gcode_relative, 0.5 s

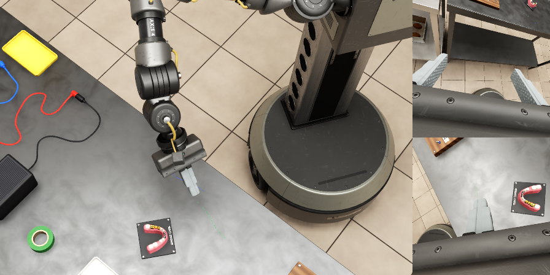R 379 -621 131, 63 18 -76, 24 -97 -3, 0. L 504 75 216, 19 -76 -62, -90 -39 20, 110. Camera 934 -780 1578, -42 14 -90, 27 96 2

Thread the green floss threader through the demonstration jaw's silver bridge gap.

T1 G91 G1 X-9.1 Y-20.4 Z-39.9 A-2.2 B1.9 C6.2 S0.0
T2 G91 G1 X0.0 Y0.2 Z0.0
